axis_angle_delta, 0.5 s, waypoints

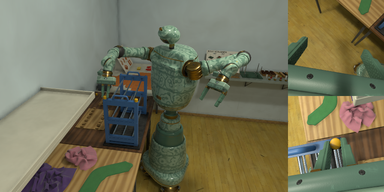R 624 33 376, 34 35 -87, 72 -70 0, 20. L 242 527 442, 63 0 -78, -18 -97 -15, 110. Base. Camera 1157 1158 1004, -53 -71 -46, -81 59 2

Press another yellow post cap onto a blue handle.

right position: 0.0 0.1 -0.5; rotation: -0.45 0.88 0.11 0.6; gripper: 0.0
left position: 0.1 0.0 0.0
base: 0.0 0.0 0.0
